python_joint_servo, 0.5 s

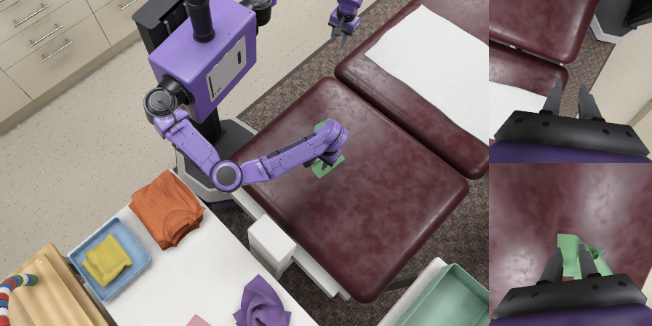R joints 75 14 103 79 -64 -120 16, 526 -7 841, -2 0 -100, -100 4 2, 31. L joints 87 106 105 132 57 121 -104, 329 407 941, 0 0 -100, -100 0 0, 32. Torso joints 672. Base. Camera 654 -547 2024, -26 30 -92, 80 60 -4
right.servo_j([1.315, 0.245, 1.799, 1.377, -1.118, -2.087, 0.271])
right.gripper.move(0.031)
left.servo_j([1.520, 1.842, 1.828, 2.305, 0.995, 2.117, -1.823])
left.gripper.move(0.032)
torso.move(0.672)
base.move(0.000, 0.000, 0.000)

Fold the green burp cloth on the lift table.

right.servo_j([1.278, 0.220, 1.790, 1.273, -1.201, -2.009, 0.391])
right.gripper.move(0.032)
left.servo_j([1.520, 1.843, 1.829, 2.305, 0.996, 2.118, -1.824])
